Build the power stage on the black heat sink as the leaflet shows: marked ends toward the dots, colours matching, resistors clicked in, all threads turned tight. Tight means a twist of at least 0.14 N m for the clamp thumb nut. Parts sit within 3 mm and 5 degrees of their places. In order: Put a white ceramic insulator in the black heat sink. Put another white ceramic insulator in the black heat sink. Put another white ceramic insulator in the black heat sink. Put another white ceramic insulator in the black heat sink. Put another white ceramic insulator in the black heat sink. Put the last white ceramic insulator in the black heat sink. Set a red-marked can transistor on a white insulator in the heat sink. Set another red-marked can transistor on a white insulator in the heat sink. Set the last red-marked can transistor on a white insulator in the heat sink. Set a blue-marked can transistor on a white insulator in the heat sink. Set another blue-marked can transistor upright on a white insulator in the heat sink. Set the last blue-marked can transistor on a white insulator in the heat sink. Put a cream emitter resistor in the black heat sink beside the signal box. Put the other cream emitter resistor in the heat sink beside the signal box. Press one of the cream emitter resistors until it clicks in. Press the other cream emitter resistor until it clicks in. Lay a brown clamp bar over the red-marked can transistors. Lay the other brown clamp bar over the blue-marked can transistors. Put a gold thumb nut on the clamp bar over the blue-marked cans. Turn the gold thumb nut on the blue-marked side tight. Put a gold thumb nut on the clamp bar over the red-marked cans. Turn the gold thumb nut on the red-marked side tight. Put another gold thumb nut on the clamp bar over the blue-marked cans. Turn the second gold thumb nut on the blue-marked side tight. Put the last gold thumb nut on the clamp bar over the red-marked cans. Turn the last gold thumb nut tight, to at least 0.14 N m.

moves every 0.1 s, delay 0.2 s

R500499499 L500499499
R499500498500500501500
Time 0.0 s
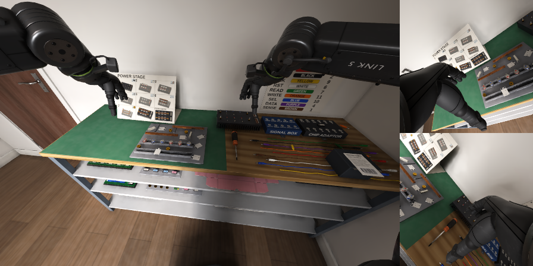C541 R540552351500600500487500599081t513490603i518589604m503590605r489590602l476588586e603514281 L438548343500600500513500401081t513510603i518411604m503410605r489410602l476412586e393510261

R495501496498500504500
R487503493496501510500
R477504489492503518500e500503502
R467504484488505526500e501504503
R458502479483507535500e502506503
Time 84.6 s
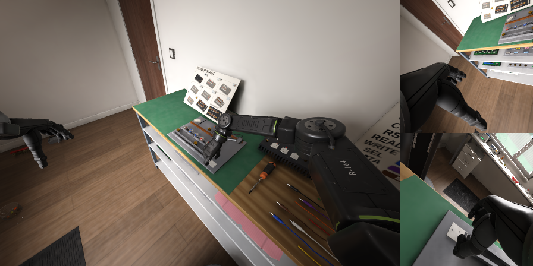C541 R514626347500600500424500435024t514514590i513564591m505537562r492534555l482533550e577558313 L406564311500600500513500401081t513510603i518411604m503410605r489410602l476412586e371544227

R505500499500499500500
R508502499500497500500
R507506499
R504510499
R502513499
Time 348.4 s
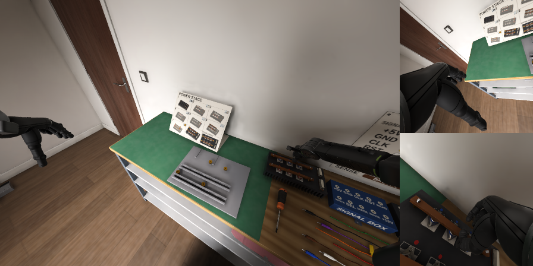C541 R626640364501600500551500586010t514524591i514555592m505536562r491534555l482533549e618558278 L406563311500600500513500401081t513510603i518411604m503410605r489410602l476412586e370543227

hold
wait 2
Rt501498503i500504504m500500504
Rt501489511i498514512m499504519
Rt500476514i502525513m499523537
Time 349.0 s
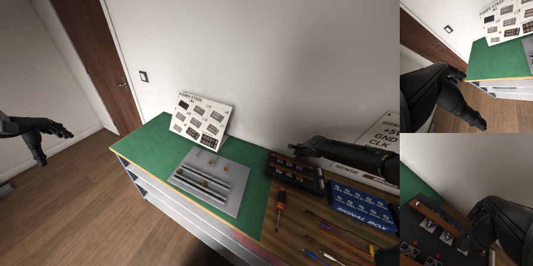C541 R626638364501600500551500586010t514524591i514555592m505536562r491534555l482533549e618558278 L406563311500600500513500401081t513510603i518411604m503410605r489410602l476412586e370543227

Rt500472509i505527507m500544538
Rt498477502i506519501m500545524
Ri504508500m501534507
Rt498494499i502503499m501517500
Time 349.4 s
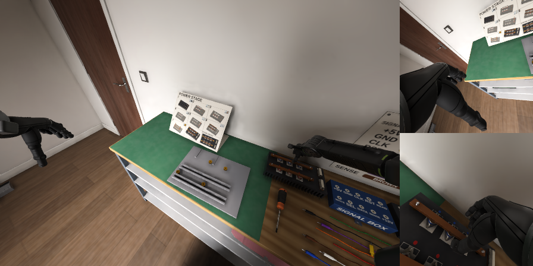C541 R626638364501600500551500586063t515499605i517583605m504565603r491534555l482533549e618558278 L406563311500600500513500401081t513510603i518411604m503410605r489410602l476412586e370543227

Rm501507499
hold
hold
R490499500t500502501i500494501m500497500
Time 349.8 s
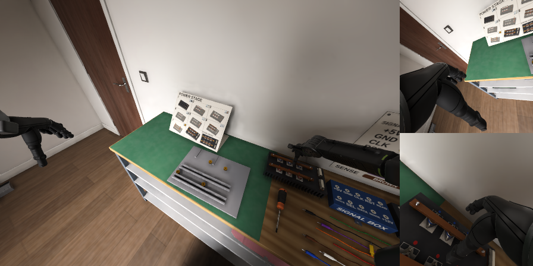C541 R626638364501600500551500586081t512490603i520589604m505589605r491534555l482533549e618558278 L406563311500600500513500401081t513510603i518411604m503410605r489410602l476412586e370543227

R478499501t500508501i500487501m500491500e497498505
R462499502501499500500t500511501i500484501m500487500e495497509
R450499503t500512501i500487500m500488500
R441499504500499500500i500487500m500488500
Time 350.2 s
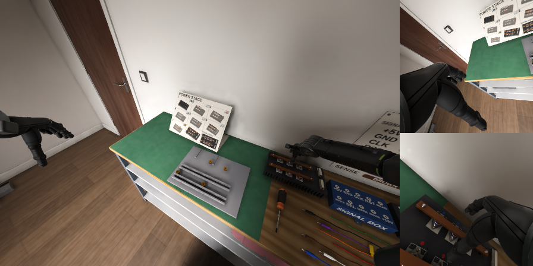C541 R620638365501600500551500586072t512495604i520577605m505581605r491534555l482533549e617557279 L406563311500600500513500401081t513510603i518411604m503410605r489410602l476412586e370543227

R437499504500499500500i500489500m500488500
R434499504t500503498i500495500m500488500
R434499503500498501500t500507499i500496500m500495500e482500524
R434499503t500510500m500495500e479500526
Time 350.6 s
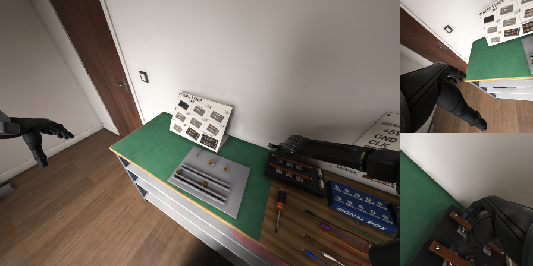C541 R599639366501600500550499587048t512504605i520563605m505566605r491534555l482533549e614558285 L406563311500600500513500401081t513510603i518411604m503410605r489410602l476412586e370543227

R434499503t500507500i501500500m500500501e474500530
R434499504500499500500t501506499i500496499m500495499
R434499504500498500500t500501500i500499500m500499500
R435499504t500502500m500498500
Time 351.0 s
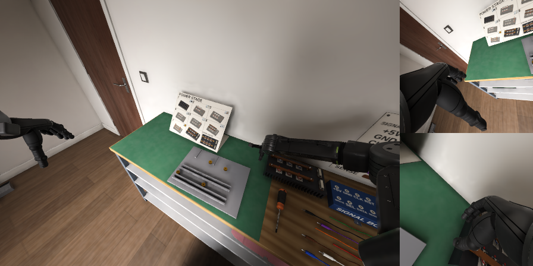C541 R577639368500600500548500588036t513514604i520562605m505563605r491534555l482533549e606558294 L406563311500600500513500401081t513510603i518411604m503410605r489410602l476412586e370543227

R435500503t501513498i499495499m500494498r500500499l501500499e463505529
R434500503500499501500t500502500i500501500m500501500r500499500l500500501e459504529
R434500503t499500500m500502500
R434499504500498500500t499496501l500500501
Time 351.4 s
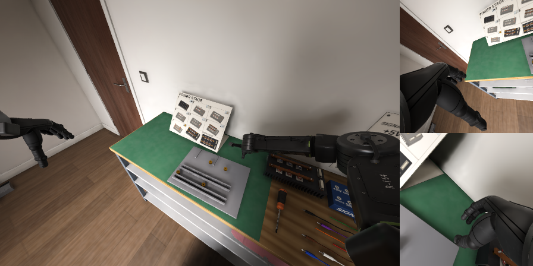C541 R555639369500600500547500588024t513521604i519558604m505558604r491534555l482533549e594560303 L406563311500600500513500401081t513510603i518411604m503410605r489410602l476412586e371543226

R435499503
R435500503e451507519
R437505503500499501500e448509517
R447517503
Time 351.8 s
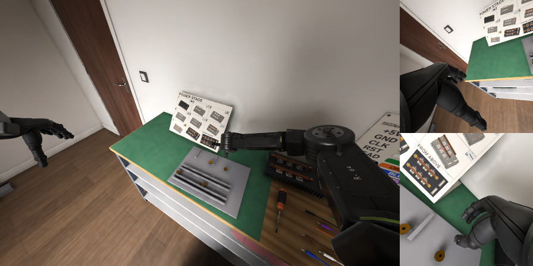C541 R533639371500600500546500589032t512517605i520561605m505562605r491533555l482533550e579562311 L406563311500600500513500401081t513510603i518411604m503410605r489410602l476412586e371543226

R459529502
R476531501501499500500
R489526499
R498518499
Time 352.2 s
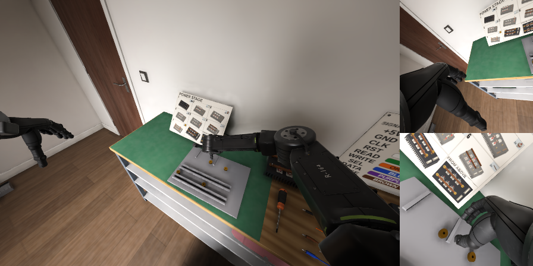C541 R517646372500600500545500589032t512517605i520562605m505562605r491533555l482533550e565568314 L406563311500600500513500401081t513510603i518411604m503410605r489410602l476412586e371543226

R501512499
R501506499
R501503499
hold
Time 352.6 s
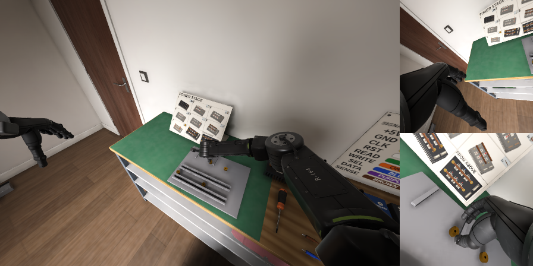C541 R516652372500600500545500590032t512517605i520562605m505562605r491533555l482533550e562572314 L406563311500600500513500401081t513510603i518411604m503410605r489410602l476412586e371543226

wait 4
R502499499
hold
R502499499
hold
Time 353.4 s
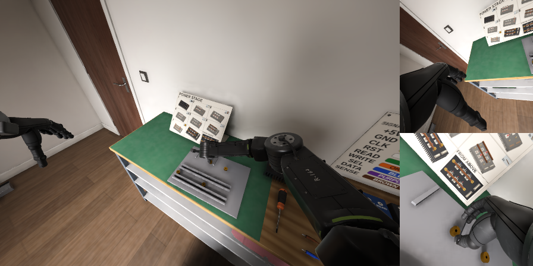C541 R516652372500600500545500590032t512517605i520562605m505562605r491533555l482533550e562572314 L406563311500600500513500401081t513510603i518411604m503410605r489410602l476412586e371543226

hold
R501505499
R500510498500501500500
R500514498
R500514499
R501512499e492506499
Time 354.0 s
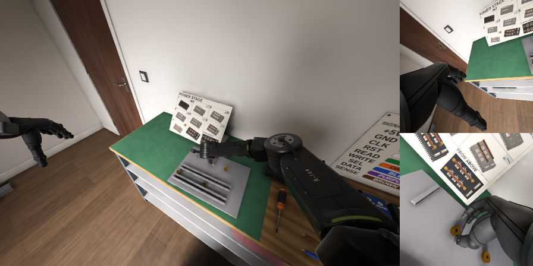C541 R516654372500600500545500589032t512517605i520562605m505562605r491533555l482533550e561574314 L406563311500600500513500401081t513510603i518411604m503410605r489410602l476412586e371543226

R501509499
hold
R501502499
hold
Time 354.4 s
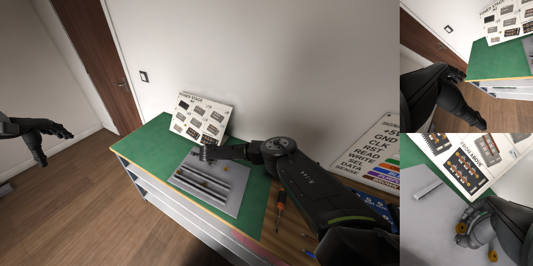C541 R516658372500600500545500589032t512517605i520562605m505562605r491533555l482533550e559576313 L406563311500600500513500401081t513510603i518411604m503410605r489410602l476412586e371543226

hold
hold
Rt500506500i500496500m500496500
hold
Rt500506500i500496500m500496500
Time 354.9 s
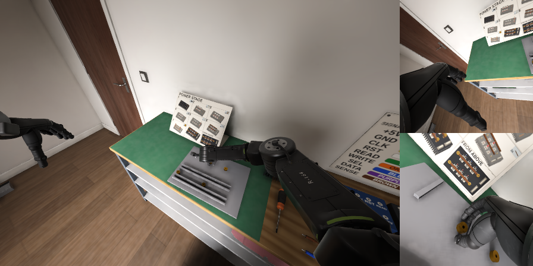C541 R516659372500600500545500589030t512518605i520561605m505561605r491533555l482533550e559576313 L406563311500600500513500401081t513510603i518411604m503410605r489410602l476412586e371543226

Rt500505500i500496500m500496500
Rt500504500i500496500m500496500
Rt500504500i500496500m500496500
Rt500505500i500496500m500496500
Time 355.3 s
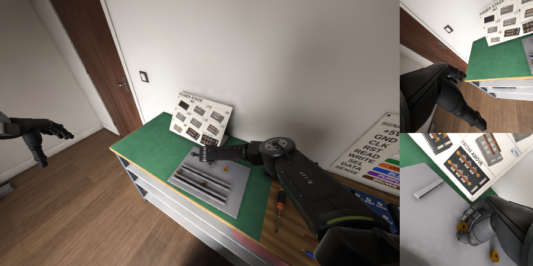C541 R516659372500600500545500589018t513525605i520556605m505556605r491533555l482533550e559576313 L406563311500600500513500401081t513510603i518411604m503410605r489410602l476412586e371543226

Rt500500499i500501500m500496500
Rt500502499i500499500m500499500
Rt501508498i499497499m500498499l500500499
Rt501514496i499494498m500496498r500500498l501500498
